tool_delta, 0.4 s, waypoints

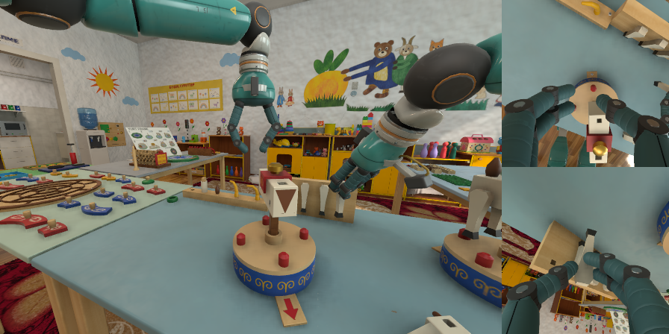R 210 128 372, -10 80 59, -90 17 -39, 11, tips 0 -17 145, 12 6 146, -12 15 147. L 6 37 400, 0 100 1, 100 0 4, 25, tips 0 22 145, 12 -20 146, -12 -20 146. Base. Head 6 12. Camera 249, 0 21 98, 100 0 0

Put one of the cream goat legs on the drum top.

R501542464457488440489t500505498i500498499m500494499 L500500500500500500501t500500500i500500500m500500500 B500500500
